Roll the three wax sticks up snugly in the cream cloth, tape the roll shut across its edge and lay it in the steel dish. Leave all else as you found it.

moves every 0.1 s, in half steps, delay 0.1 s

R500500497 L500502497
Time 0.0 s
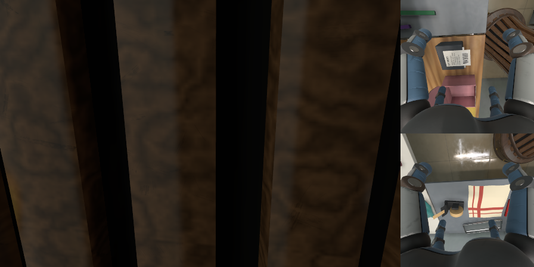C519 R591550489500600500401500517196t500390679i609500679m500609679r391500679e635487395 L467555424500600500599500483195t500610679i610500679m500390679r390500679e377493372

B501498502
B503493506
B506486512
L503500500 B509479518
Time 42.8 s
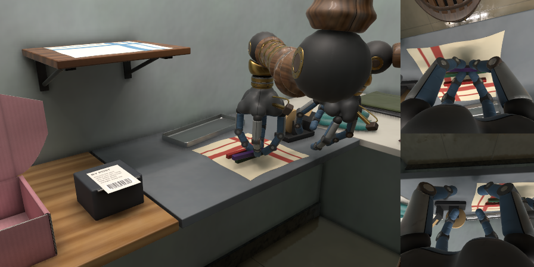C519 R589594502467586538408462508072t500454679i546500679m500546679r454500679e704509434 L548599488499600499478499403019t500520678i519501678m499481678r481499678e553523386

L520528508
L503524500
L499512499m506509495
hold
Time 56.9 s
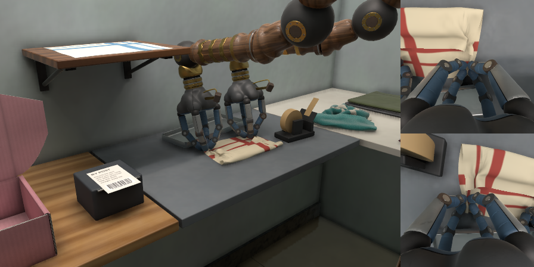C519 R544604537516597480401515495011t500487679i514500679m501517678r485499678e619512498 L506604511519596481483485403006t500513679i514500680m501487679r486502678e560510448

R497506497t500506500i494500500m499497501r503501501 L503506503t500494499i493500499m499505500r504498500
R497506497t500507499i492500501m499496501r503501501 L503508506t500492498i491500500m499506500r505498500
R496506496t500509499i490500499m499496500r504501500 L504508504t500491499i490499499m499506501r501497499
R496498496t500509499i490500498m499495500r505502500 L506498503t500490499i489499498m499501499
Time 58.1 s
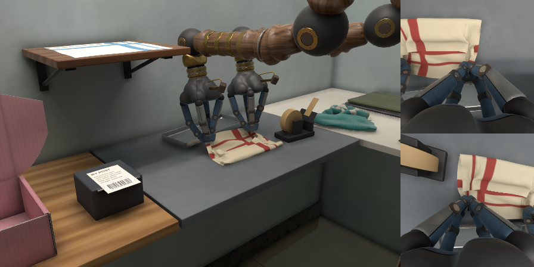C519 R545596534513598483401512497001t500492683i509502683m500512682r488499682e625515493 L508595509516597485484487402000t500509681i510501684m500492683r487504681e565513441

hold
R503500497 L504500496
R503500497
hold
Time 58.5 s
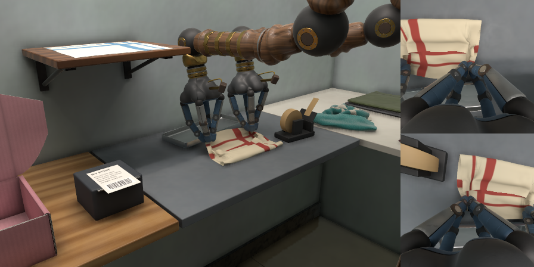C519 R546596534513598483401512497000t500493682i508502683m500513682r488499682e625515493 L508595508516598485484487402000t500509681i511501684m500492683r486504681e565513441

hold
hold
R514482480509502506500 L517482480507500507500
R529464462516506513500 L528466463513500513500
R536466452517506514500 L531466457514500514500t500483490i472499485m500523487r523496487
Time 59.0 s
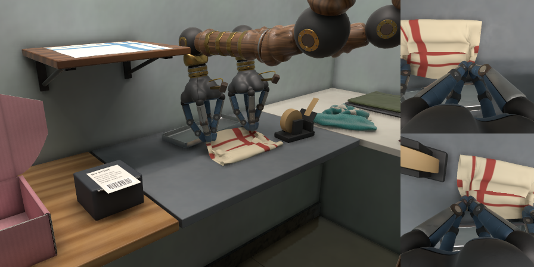C519 R546594533511598485401511498000t500493682i508502683m500513682r488499682e628517490 L509594507514598487484489402000t500509681i511501684m500492683r486504681e566515436

R532478456516506513500 L529478462513500510500t500481488i469499482m500527484r526496484
R528490463514506511500 L524488467511500508500t500478487i465499480m500530482r529496482
R527498464513506510500 L521492470511500508500t500476485i462499476m500533478r532496478
R527504464513506510500 L524494470511500508500t500474484i459499474m500536476r535496476
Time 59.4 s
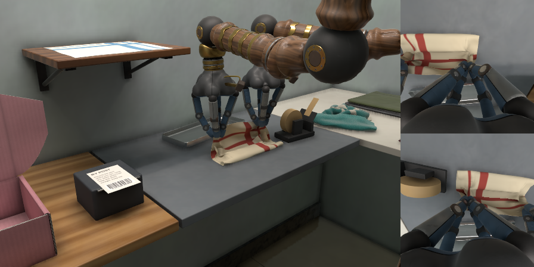C519 R554588523500600499400500504000t500493682i508502683m500513682r488499682e647523473 L515588498503600498485498401000t500509681i511501684m500492683r487504681e558523404

R528506466513506510500 L527498467513500507500t500472481i455499470m500539472r538496473e437498401
R531512463516506513500 L529504462514500508500e447492400
R532524459518506515500 L536512454516498513500e454484390
R532534456520508517500 L539520452517500514500
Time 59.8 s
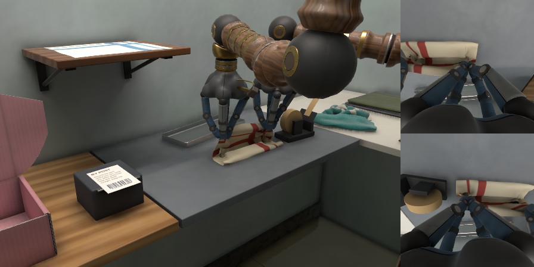C519 R558589517492599508401492508000t500493682i508502683m500513682r488499682e657524465 L520587492496600506485505401000t500509681i510501684m500492682r487504681e547523387

R531542460520508517500 L535532456517500511500
R527542467517508514500 L529542464517500511500
R522534472510504507500 L527546467516500513500
R517524477 L525540469513500510500
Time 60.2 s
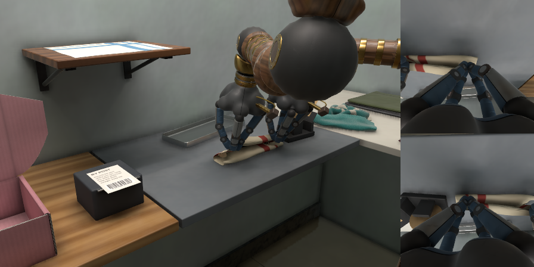C519 R564597509482596523403479512000t500493682i508503683m500513682r488499682e672522453 L527593483486597519484517403000t500509681i510501684m500492682r487504681e538517367

R508512489501500501500 L522530472507500504500
L517520480t500477485i463499477m500532479r531496479
R501502501 Lt500483490i472499485m500523487r523496487
Lt500485491i475499486m500521488r521496488
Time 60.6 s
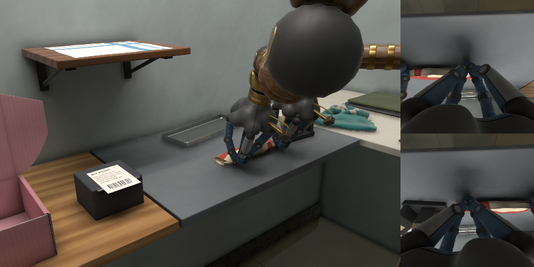C519 R566600506481595525403478512000t500493682i508503683m500513682r489499682e675521450 L531600477481595525484522404000t500509681i510501684m500492683r487504681e536514359

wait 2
L501502499
hold
R499504501 L500504500
L500504503
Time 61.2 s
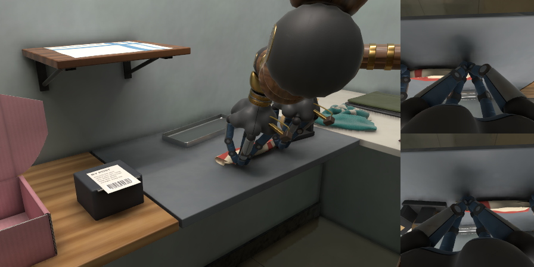C519 R566600506481595525403478512000t500493682i508503683m500513682r489499682e675521450 L531600478481595524484522404000t500509681i510500684m500492683r486504681e536514359

hold
hold
hold
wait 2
R510500501500500497500t500524486i463497476m500466475r531501478 L497500492499500499500t500489494i479500490m500517491r517496490
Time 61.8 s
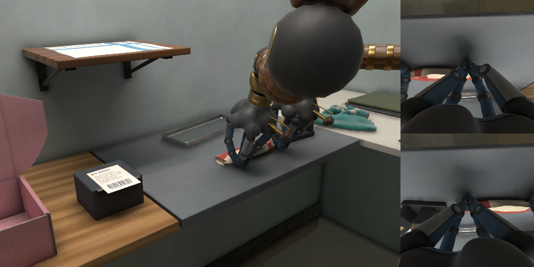C519 R566600506481595525403478512000t500493682i508503683m500513682r489499682e675521451 L531601478481595524484522404000t500509681i510500684m500492683r486504681e536515359

R517498503500498494500t500504496i490497492m500493490r506501490 L496496484497500497500t500511500i504500499m500493499r494496497
R516492504499498493500t500477501i525498499m500530499r468501500 L494492483496500496500t500538501i535500499m500462499r470496499
R514484506500498489500t500451497i548497496m500545498r456500499 L491488483491500494500t500547499i548500495m500454498r456497498
R507468513500496480500i549498497m500547501r455500501 L483478489483500489500t500535499m500458498
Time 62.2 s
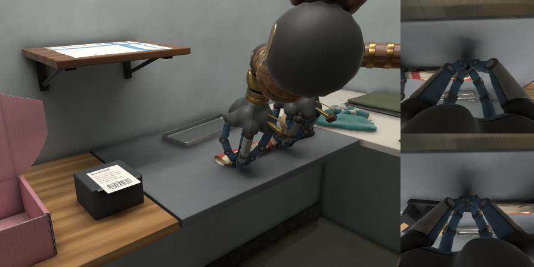C519 R569599507485596524402483511019t500483682i515501681m500522679r478500679e675521451 L530599475484596522484519403034t500530682i522500683m500477682r474500680e536514358

R497458520500494472500t500471497i535499498m500529499r471500498 L475472500479500485500t500519497m500473497r475500499e503516542
R483468531498492467500t500487498i516500499m500511499r487500498 L459482516482500485500t500508498
R473486541498492465500i506500499 L442498527483500486500
R465500547498494465500 L438506532484500490500
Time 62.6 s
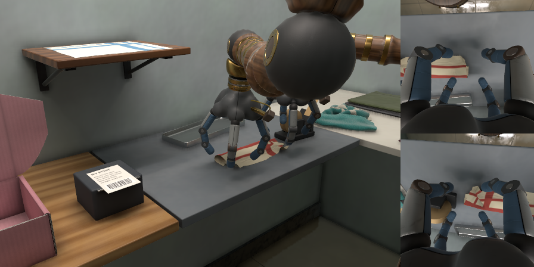C519 R568592512504597523400503505098t500442680i558500679m500560679r441500679e665523458 L522595476494599508485507401097t500558679i558500679m500442679r441500679e537517365

R464508546498494470500 L444508529486500492500
R476506527498496482500 L466506517
R492502509 L490502507497500500500
R501500499 L499500499
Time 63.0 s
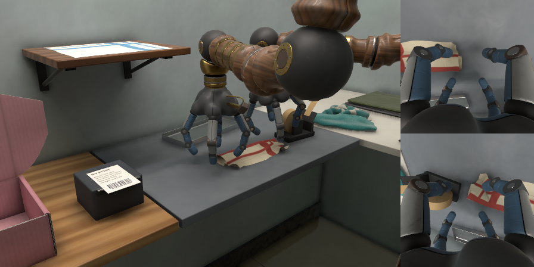C519 R562592520522595522402522502100t500440679i560500679m500560679r440500679e646523472 L512596481501600500485500401100t500560679i559500679m500440679r440500679e544522382

hold
hold
hold
hold
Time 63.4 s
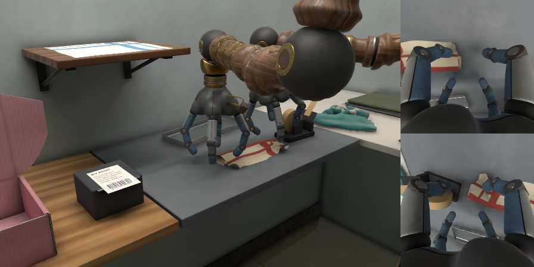C519 R563592520521595522402522502100t500440679i560500679m500560679r440500679e646523472 L512596481500600500485500401100t500560679i559500679m500440679r440500679e545522382

hold
L503500500
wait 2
L501500499
hold
